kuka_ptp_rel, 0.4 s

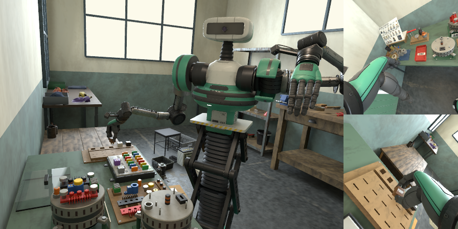R joints -24 12 38 121 -13 -96 75, 187 -560 94, -1 -3 -100, -29 -96 3, 22, tips 16 30 124, 23 66 125, 6 66 125, -10 41 57, -22 41 52. L joints 71 96 -42 130 88 -79 37, 379 330 439, 0 0 -100, -100 0 0, 96, tips 15 12 123, 21 -106 124, 4 -106 125, -13 -107 122, -28 -104 102. Torso joints 349. Base. Camera 1162 345 554, -86 -46 -22, -49 87 6

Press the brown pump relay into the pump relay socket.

R: PTP_REL {A1 -4.60, A2 1.36, A3 -4.74, A4 4.37, A5 3.00, A6 6.39, A7 -5.60}
R: GRIP(6.8)
R: SET_ring({ring_x 0.3, ring_y 1.1, ring_z -0.9})
L: PTP_REL {A1 0.06, A2 0.00, A3 0.06, A4 -0.01, A5 0.07, A6 -0.07, A7 -0.02}
